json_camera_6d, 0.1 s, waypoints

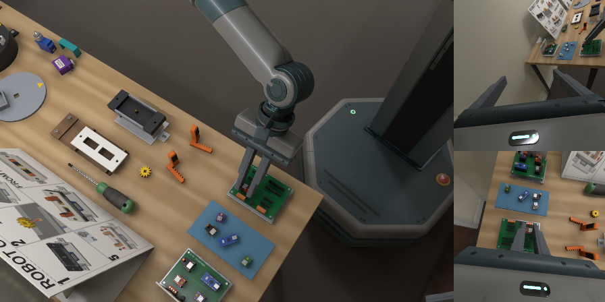R 41 77 856, -26 74 62, -82 -51 27, 19. L 301 270 535, -85 32 42, 6 -72 69, 128. Camera 851, -4 -43 -90
{"right": {"position": [0.041, 0.077, 0.856], "rotation": [-0.516, 0.435, -0.738, -0.817, -0.508, 0.272], "gripper": 0.019}, "left": {"position": [0.301, 0.270, 0.535], "rotation": [-0.524, -0.609, -0.596, 0.060, -0.724, 0.687], "gripper": 0.128}}

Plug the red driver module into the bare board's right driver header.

{"right": {"position": [0.041, 0.077, 0.855], "rotation": [-0.521, 0.429, -0.738, -0.814, -0.510, 0.278], "gripper": 0.042}, "left": {"position": [0.301, 0.270, 0.535], "rotation": [-0.522, -0.609, -0.596, 0.060, -0.724, 0.687], "gripper": 0.128}}
